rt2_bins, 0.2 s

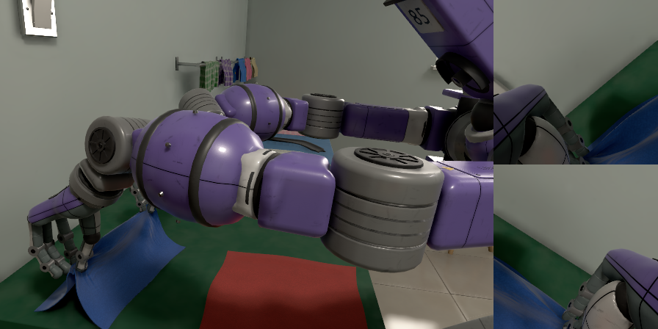R 739 36 83, 2 0 -100, 100 -6 2, 0, tips 15 36 123, 21 47 125, 4 43 123, -13 47 122. L 763 238 79, 2 0 -100, -99 12 -2, 0, tips 16 -32 123, 21 -46 124, 4 -45 124, -13 -47 121. Base. Camera 452 661 385, 14 -95 -29, -99 -16 6

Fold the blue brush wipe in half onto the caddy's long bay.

0 128 127 144 128 128 128 255 128 128 128 128 128 128 128 128 128 128 128 128 126 128 147 128 128 128 255 128 128 128 128 128 128 128 128 128 128 128 128 128 128 128
